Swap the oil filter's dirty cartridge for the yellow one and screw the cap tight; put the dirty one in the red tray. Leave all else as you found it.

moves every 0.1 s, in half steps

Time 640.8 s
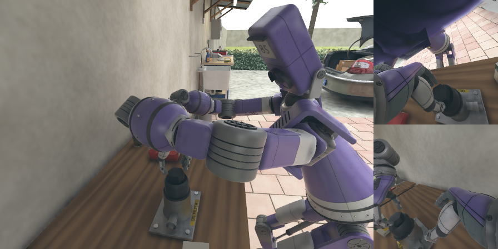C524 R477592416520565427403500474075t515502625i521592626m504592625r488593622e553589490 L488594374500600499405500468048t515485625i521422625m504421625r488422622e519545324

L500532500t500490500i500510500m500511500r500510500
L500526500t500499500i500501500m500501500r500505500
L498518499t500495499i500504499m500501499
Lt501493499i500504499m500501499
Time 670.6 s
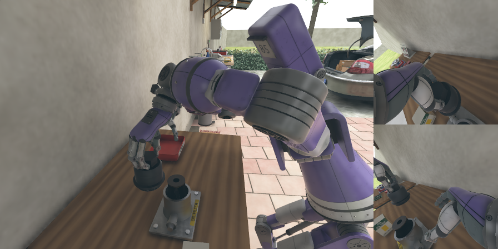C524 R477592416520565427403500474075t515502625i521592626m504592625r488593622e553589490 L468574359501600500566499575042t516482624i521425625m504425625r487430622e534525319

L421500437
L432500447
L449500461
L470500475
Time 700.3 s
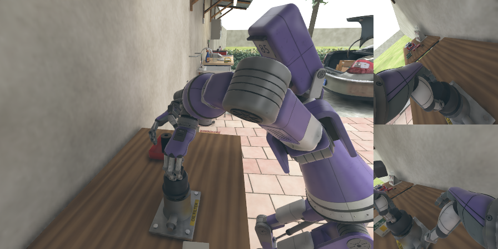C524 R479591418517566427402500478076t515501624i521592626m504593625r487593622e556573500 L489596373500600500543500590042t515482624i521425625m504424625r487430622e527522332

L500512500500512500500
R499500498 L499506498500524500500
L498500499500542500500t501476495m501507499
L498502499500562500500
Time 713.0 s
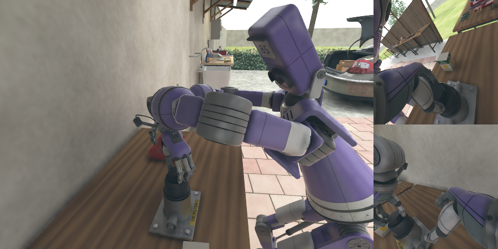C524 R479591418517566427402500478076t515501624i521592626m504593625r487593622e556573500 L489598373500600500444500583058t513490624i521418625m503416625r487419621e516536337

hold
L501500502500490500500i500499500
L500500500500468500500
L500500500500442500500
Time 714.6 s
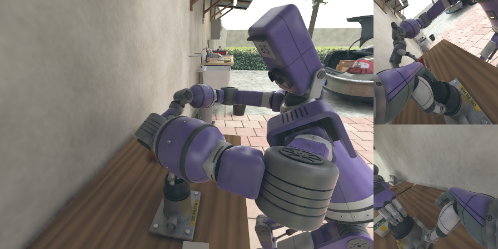C524 R479591418517566427402500478076t515501624i521592626m504593625r487593622e556573500 L488598373499600500486499401061t515491624i521416625m504415625r487415621e537550302

L500500500502396499500
L501500502502394499500
L501498502500394500500
L500498500499396498500
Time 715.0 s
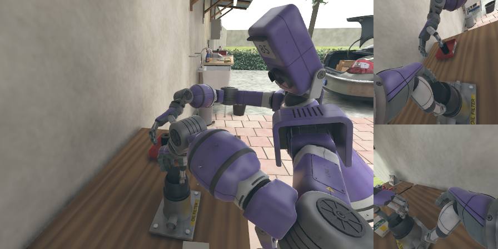C524 R479591418517566427402500478076t515501624i521592626m504593625r487593622e556573500 L489598373500600500557500418061t515491624i521416625m504415625r487415621e545566295

L498498499500394500500
L498500499500396500500
L498500501500396500500e470394532
L498500501500392500500
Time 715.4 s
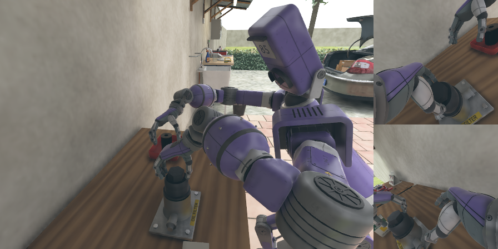C524 R479591418517566427402500478076t515501624i521592626m504593625r487593622e556573500 L489598373500600500598500480061t515491624i521416625m504415625r487415621e542553298

L499500502502390499500
L499500502502390501500
L500500500501390502500
L500500500500394500500
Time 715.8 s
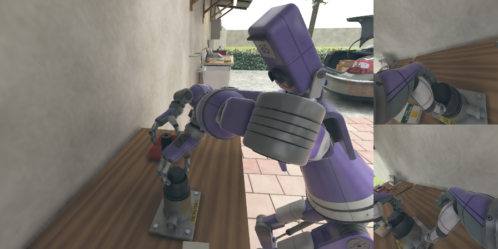C524 R479591418517566427402500478076t515501624i521592626m504593625r487593622e556573500 L489598373500600500583500556061t515491624i521416625m504415625r487415621e532529318

L500498500500410500500
L500500500500432500500
L500500500500462500500
hold
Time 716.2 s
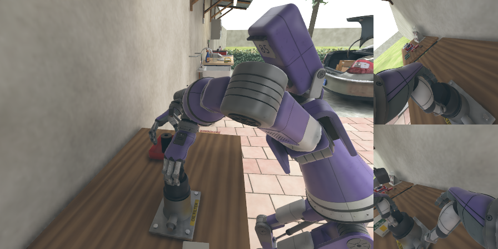C524 R479591418517566427402500478076t515501624i521592626m504593625r487593622e556573500 L489598373500600500544500590061t515491624i521416625m504415625r487415621e526523331

L498500501500498500500
hold
L500500500
Lt500497500i500503500m500503500r500503500
Lt500492500i500509500m500508500r500509500
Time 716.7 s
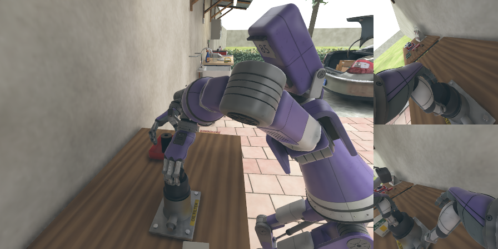C524 R479591418517566427402500478076t515501624i521592626m504593625r487593622e556573500 L489598373500600500544500590060t515491624i521417625m504416625r487416621e526523332

Lt500488500i500512500m500512500r500512500
Lt500497500i500503500m500504500r500505500
Lt501493499i500501500m500499500r500502500
Lt502481497i500506499m500501499
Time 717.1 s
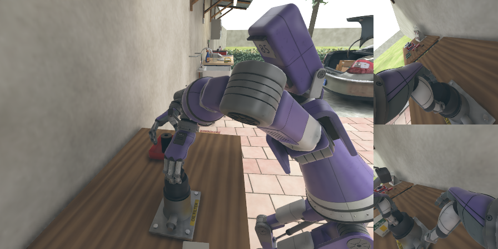C524 R479591418517566427402500478076t515501624i521592626m504593625r487593622e556573500 L489598374500600500544500590047t515486625i521424625m504423625r487425621e526523332

Lt503469492i499514497m500506498
Lt503469492i499514497
L497500497500504500500t503467491i499519496m500511498r500502500
L499498496500524500500r500505500
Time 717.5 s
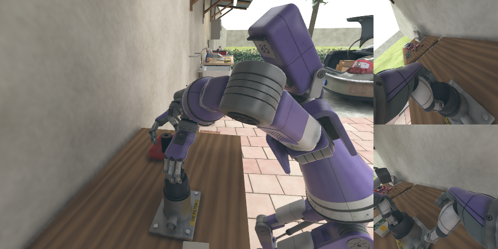C524 R479591418517566427402500478076t515501624i521592626m504593625r487593622e556573500 L489598374500600500545500589042t514482624i521426625m503424625r487426621e526523332

L499498496500550500500t504469491i500518496m501510498e518518453
L499500496500580500500t503471492i500516496m501508498
L499498498501600502500t501474494i500514497m501506499
L498498499501608502500t500476495i499512498m501505499
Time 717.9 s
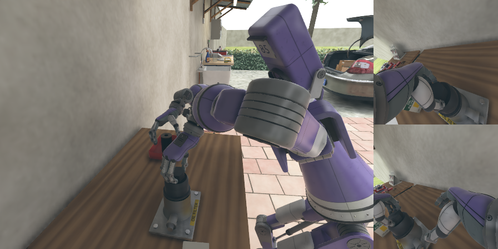C524 R479591418517566427402500478076t515501624i521592626m504593625r487593622e556573500 L489598374500600500583500556042t517483624i522426625m504425625r487430621e532529318

L498498499500612500500t499478496
L499498498500612500500t499480496i499511498m501505499
L499500498501610502500t498481496i499511498m500504499
L498500501501608502500t498483497i499510498
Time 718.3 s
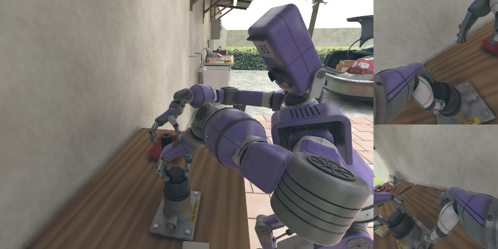C524 R479591418517566427402500478076t515501624i521592626m504593625r487593622e556573500 L489598373501600500598499479042t517482625i521425626m504425626r487430621e542553298

L498500501501606502500
L498500499500606500500i500511498
L499500498500606500500t498482496
L499500498500608500500
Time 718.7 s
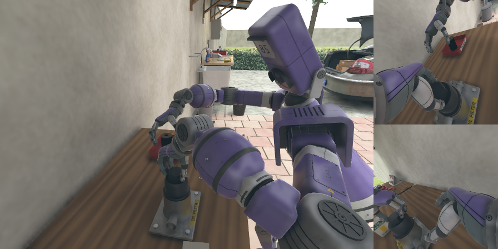C524 R479591418517566427402500478076t515501624i521592626m504593625r487593622e556573500 L489598373501600499556499417042t516482625i521425626m503424625r487430621e545565295

L499500498502604499500e473428522
L498500499502606499500t498482496i499513497m501507498
L498500501501608502500t498481496i499515497
L498498501501610502500t499480496m501508498
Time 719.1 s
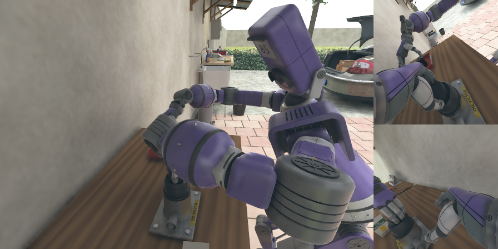C524 R479591418517566427402500478076t515501624i521592626m504593625r487593622e556573500 L489598373500600500484500401042t515481624i521424626m503424625r487430621e537549303

L498498501500612500500t499480495
L498500501500610500500
L500500500500610500500
L500498500500612500500
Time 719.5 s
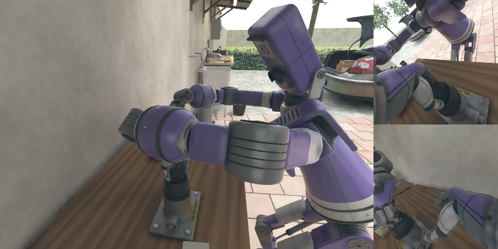C524 R479591418517566427402500478076t515501624i521592626m504593625r487593622e556573500 L489598373500600501418500443042t514481624i521424625m503423625r487430621e524541319

L500498500498612501500
L500498500498608501500
L500498500498610501500
L500500500500610500500
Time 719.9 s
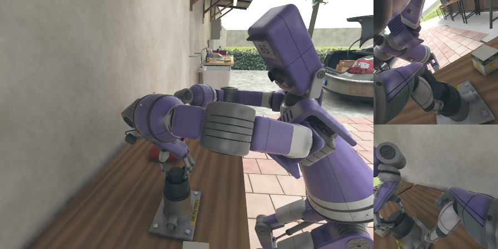C524 R479591418517566427402500478076t515501624i521592626m504593625r487593622e556573500 L489598373500600500402500520042t513481624i521425625m503424625r487430621e516539333

L500500500500608500500
L500498500501592502500
L500498500501578502500t502479495
L499498498500548500500
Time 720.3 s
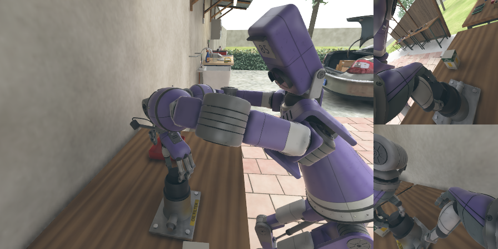C524 R479591418517566427402500478076t515501624i521592626m504593625r487593622e556573500 L489599374500600501437500578042t513482624i521425625m503424625r487430621e515537337

hold
hold
L500498500501500502500t502480496i499512497m501506498
Lt501491499i500505499m501503499
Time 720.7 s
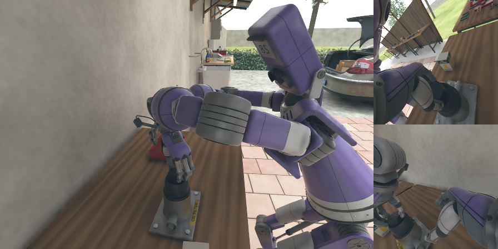C524 R479591418517566427402500478076t515501624i521592626m504593625r487593622e556573500 L489599374500600500444500583042t514482624i521426625m503424625r487430621e515536337

Lt500501500i500499500m500499500
L499498498r500499500
Lt500501500i500498500m500498500r500498500
Lt500502500i500498500m500498500r500497500
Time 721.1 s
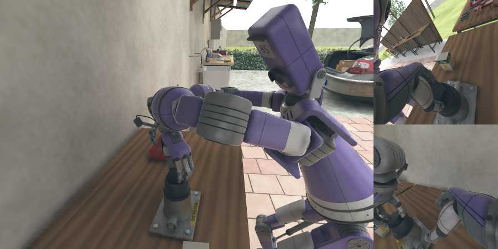C524 R479591418517566427402500478076t515501624i521592626m504593625r487593622e556573500 L489598373500600500444500583046t513485624i521424625m503422625r487429621e515536337

Lt500503500i500496500m500496500r500495500
Lt501508500i500493500m500493500r500487500
Lt501506500m501495500
Lt501503500
